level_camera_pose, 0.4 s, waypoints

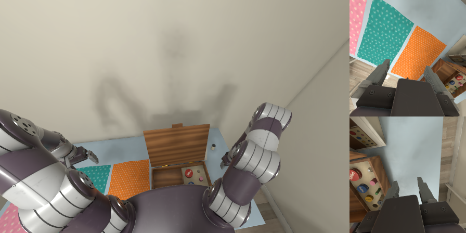R 339 784 293, -1 100 0, 99 1 14, 51. L -454 595 226, -1 100 0, 89 0 46, 94. Base. Camera 929, 0 72 69, 100 0 0
R585696323499600500599501514051 L386649307499600500589500546094 B500500500

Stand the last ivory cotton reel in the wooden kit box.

R584696323500600500599500514051 L386649306500600500589500546094 B499490500
